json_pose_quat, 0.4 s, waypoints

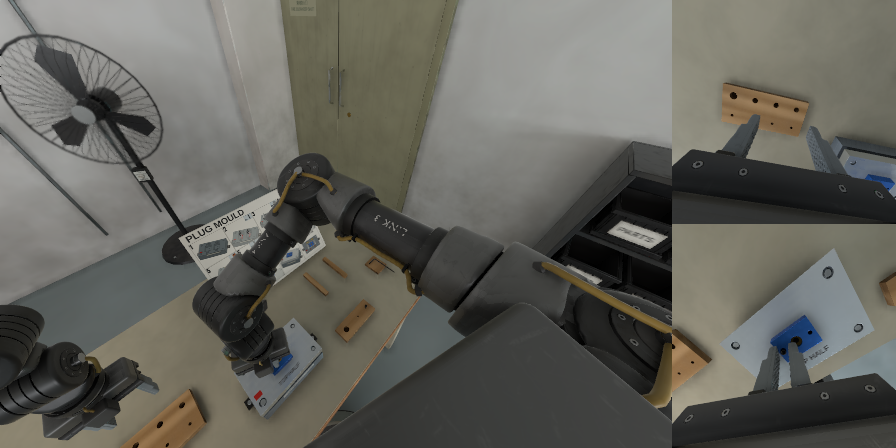R 338 33 104, 0 0 -100, -8 -100 0, 14. L 379 300 147, 0 0 -100, 34 -94 0, 65. Base. Camera 124 -37 728, 65 -33 -69, -45 -89 0
{"right": {"position": [0.338, 0.033, 0.104], "rotation": [0.002, 0.999, -0.040, -0.002], "gripper": 0.014}, "left": {"position": [0.379, 0.300, 0.147], "rotation": [0.001, -0.985, -0.172, 0.000], "gripper": 0.065}, "base": [0.000, 0.000, 0.000]}

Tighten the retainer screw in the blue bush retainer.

{"right": {"position": [0.338, 0.034, 0.104], "rotation": [0.001, 0.898, 0.440, 0.000]}, "left": {"position": [0.380, 0.300, 0.147], "rotation": [0.001, -0.985, -0.172, -0.001]}}
